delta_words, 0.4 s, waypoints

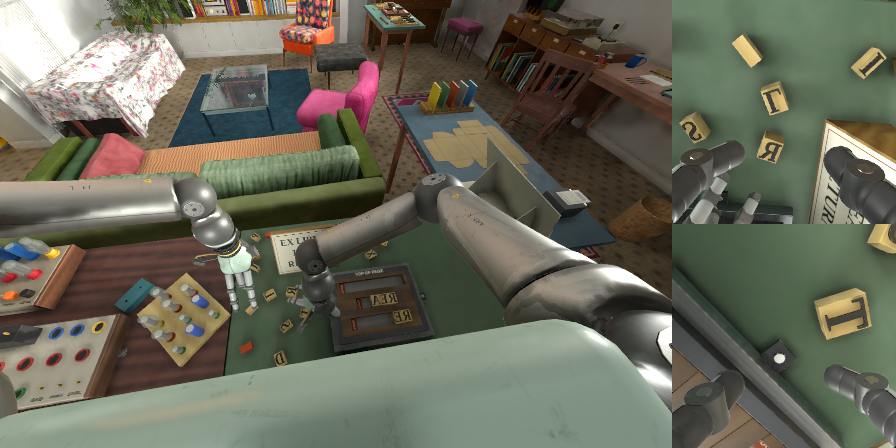R -45 733 191, -2 100 2, -89 -2 45, 48, tips 0 -34 145, 23 103 129, 0 32 146, -23 103 129. L -255 619 266, 0 100 0, -16 1 99, 48, tips 0 34 145, 23 -102 129, 0 -32 146, -23 -102 129. Base. Head -9 54. Camera 810, 0 81 58, 100 0 0

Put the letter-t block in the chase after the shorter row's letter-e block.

R left 56 down 20 away 3 ccw 12 tipleft 1 open 1t500500500i500500500m500500500r500500500 L right 0 close 1t500500500i500501500r500501500 B500500500
